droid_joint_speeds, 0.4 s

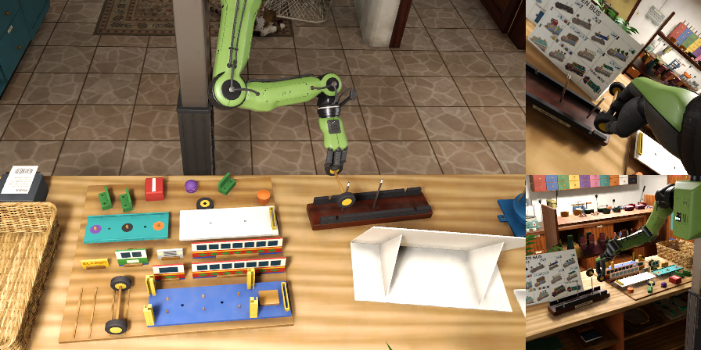R joints -21 44 117 -95 98, 323 -451 181, 3 -7 -100, 15 -99 7, 11, tips 14 33 124, 21 58 126, 4 59 126, -12 52 122. Torso joints 939. Base. Camera 44 -1470 1172, 5 70 -72, 100 -3 4

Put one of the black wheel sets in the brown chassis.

[-0.01, 0.02, 0.02, -0.02, 0.01, 1.00, 0.000, 0.000, 0.000, 0.000, 0.000, 0.000, 0.000, 0.000, 0.000, 0.000, 0.000, 0.000, -0.066, 0.000, 0.000, 0.000]
